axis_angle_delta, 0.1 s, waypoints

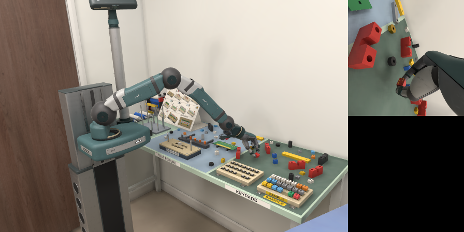R 473 602 906, 49 4 -87, 5 100 7, 6, tips 15 32 124, 16 62 125, 6 45 63. Base. Camera 1138 -514 1518, -72 62 -30, 67 74 -6

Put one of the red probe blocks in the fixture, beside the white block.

position: 0.2 0.0 0.1; rotation: 0.15 0.72 -0.68 12.6; gripper: 0.0; thumb: 0.1 1.1 -0.3; index: 0.2 -1.2 -0.4; middle: 0.0 0.0 0.0
base: 0.0 0.0 0.0
